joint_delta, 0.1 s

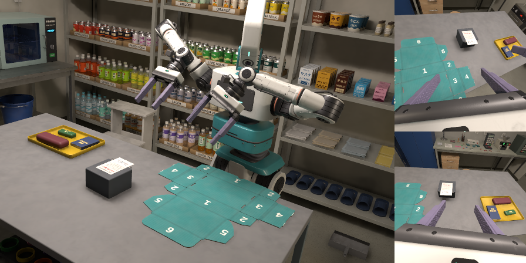R joints 151 36 -125 122 -98 62 86, 521 -150 246, 77 0 -64, 0 -100 0, 90. L joints 116 49 -87 122 -91 74 77, 472 103 203, 54 -30 -79, -10 -95 29, 128. Torso joints 309. Base. Camera 1483 930 718, -71 -60 -37, -67 74 9

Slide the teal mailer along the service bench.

R501501501499503500497500 L538476468499435542511500 T499
